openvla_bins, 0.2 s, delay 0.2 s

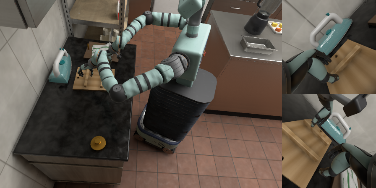R -249 -216 1226, -13 60 79, -99 -7 -11, 43, tips 13 12 105, 18 67 105, 3 67 106. L -352 -125 1139, -13 60 79, 99 7 10, 42, tips 13 -11 104, 18 -66 105, 3 -67 105. Base. Camera 935, 12 -60 -79

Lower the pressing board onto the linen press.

128 129 127 128 127 127 136 128 128 128 128 128 128 128 128 128 128 129 127 128 127 127 135 128 128 128 128 128 128 128 128 128 128 128 128
